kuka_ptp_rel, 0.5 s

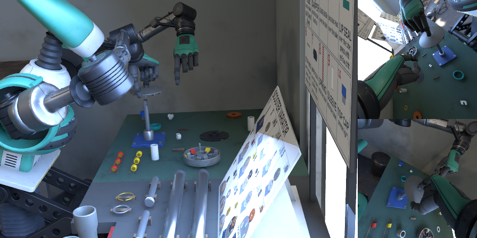R joints 134 27 -83 122 99 -57 27, 364 112 180, 2 5 -100, 27 96 6, 23, tips 15 22 124, 15 76 125, 6 45 63, -10 42 56, -22 41 51. L joints 105 73 -59 102 125 -93 -51, 478 264 176, 1 0 -100, -1 100 0, 0, tips 33 -78 95, 28 -110 121, 6 -40 64, -10 -38 59, -22 -38 55. Torso joints 92. Base. Camera 615 -1486 626, -9 94 -32, 100 7 -7

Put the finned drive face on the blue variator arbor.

R: PTP_REL {A1 -0.53, A2 0.25, A3 -0.56, A4 1.12, A5 -1.53, A6 1.16, A7 1.13}
R: GRIP(7.9)
L: PTP_REL {A1 0.47, A2 -0.69, A3 -0.39, A4 -0.02, A5 -0.81, A6 -0.45, A7 3.79}
SET_base({forward -0.1, left -0.3, turn_left 0.00})
